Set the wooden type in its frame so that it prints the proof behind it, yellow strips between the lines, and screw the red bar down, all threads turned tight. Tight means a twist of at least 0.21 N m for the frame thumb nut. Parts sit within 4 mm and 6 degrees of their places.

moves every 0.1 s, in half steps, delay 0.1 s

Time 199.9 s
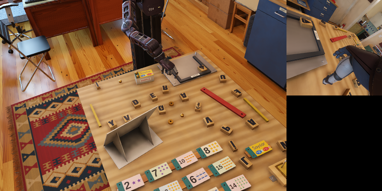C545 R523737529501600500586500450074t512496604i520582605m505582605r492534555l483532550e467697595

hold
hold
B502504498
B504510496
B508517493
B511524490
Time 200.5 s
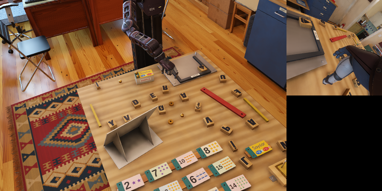C545 R524737529501600500586500449074t512496604i520582605m505582605r492534555l483532550e468697595

B514531486
B516537483
B519543481
B522547480
B524552477
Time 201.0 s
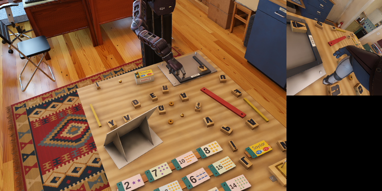C545 R535737527500600500583500444074t512496604i520582605m505582605r492534555l483532550e482697597

B525555475
B527558474
B529561473
B529563473
B529564472
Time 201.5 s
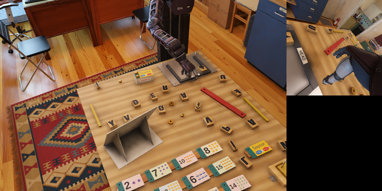C545 R553737522500600500577500436074t512496604i520582605m505582605r492534555l483532550e506697596

B529563472
B530563472
B529561473
B527559474
B526556475
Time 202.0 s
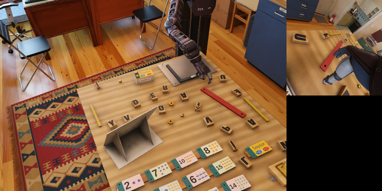C545 R572737514500600500569500428074t512496604i520582605m505582605r492534555l483532550e533697594

B524552477
B522547479
B519542481
B517538483
B514533486
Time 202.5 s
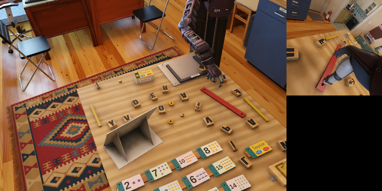C545 R585737507500600500563500423074t512496604i520582605m505582605r492534555l483532550e554697590

B511525489
B508518492
B505511495
B503505497
B504503498
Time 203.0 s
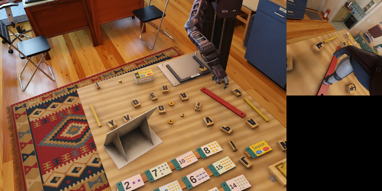C545 R591737504500600500561500421074t512496604i520582605m505582605r492534555l483532550e564697587

B508506496
B515511492
B522516489
B528521486
B533525483
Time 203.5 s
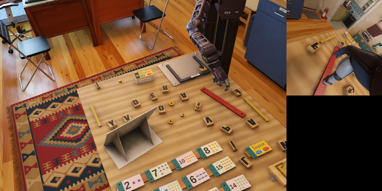C545 R592737498500600500558499419074t512496604i520582605m505582605r492534555l483532550e567697582

B539528480
B543531478
B547533476
B551536474
B555538472
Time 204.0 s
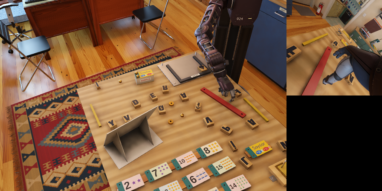C545 R595738477500600500551500414074t512496604i520582605m505582605r492534555l483532550e575697566

B555539472
B557540470
B558541470
B557541471
B557540471
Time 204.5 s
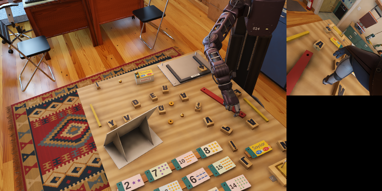C545 R594737452500600500542500409074t512496604i520582605m505582605r492534555l483532550e582697544

B554538472
R505488518 B552537474
B549535475
B545532477
R498504504 B540529479
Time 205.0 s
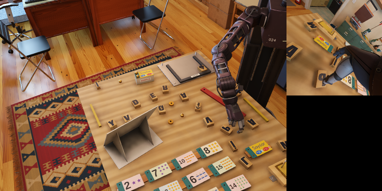C545 R591737428500600500532500405074t512496604i520582605m505582605r492534555l483532550e589697520

B536526482
B531522484
B525518487
B518513490
B512509494
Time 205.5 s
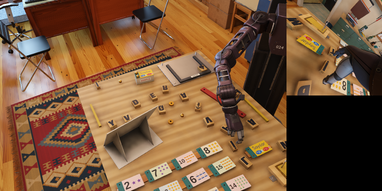C545 R588737416500600499526499403074t512496604i520582605m505582605r492534555l483532550e593697504

R504500494 B507506497
hold
hold
hold
hold
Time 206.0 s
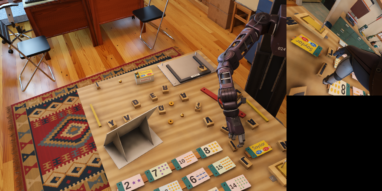C545 R588737412500600500525500403074t512496604i520582605m505582605r492534555l483532550e595696499

hold
R504518500t500506500i500495500m500495500
R502536502
R502546504500498500500t500502500i500499500m500499500
R504548502t500507501i500497500m500497500l500500499
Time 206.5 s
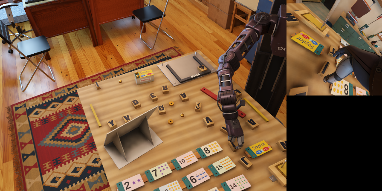C545 R588743412500600500525500403065t513501604i520578605m505578605r492534555l483532550e596698498

R506542502t500501500i500499500m500499500l500501500
R506534504
R504516502500500502500
hold
hold
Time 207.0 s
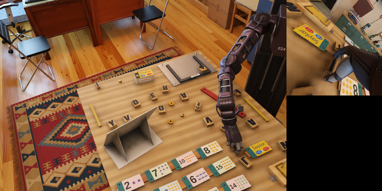C545 R589751412500600500526500404062t513502604i520577605m505577605r492534555l482533550e599702498

Rl500499500
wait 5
R504498500500498500500t500506500i500490500m500489500
hold
R504498500500498500500i500496500m500495500
Rt500505500i500497500m500497500
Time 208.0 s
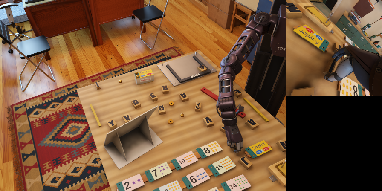C545 R589751412500600500527500404049t513506604i520569605m505568605r492534555l482532550e599702497

Rt500501500i500499500m500499500
Rt500506500i500496500m500496499l500500499
Rt500512499i499494499m500493498r500500497l500500498
Rt501516498i499493499m500492498l501500498
R502496500t501515499l501500498
R502492502t501516498i500492499m500492499r500500498l501501498e500492498
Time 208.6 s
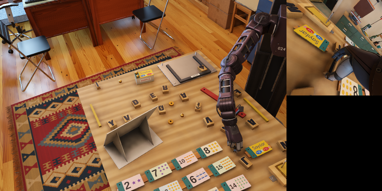C545 R589751412500600500528500404046t513509604i520567605m505567605r492534553l482532549e600702497

R502482502r500500498e500482500
R502470502r499500498l500500498e500470500
R502460502r499500498l500500498e500462500
R502450502e498456500
R502444502r500501498l500500498e496454500
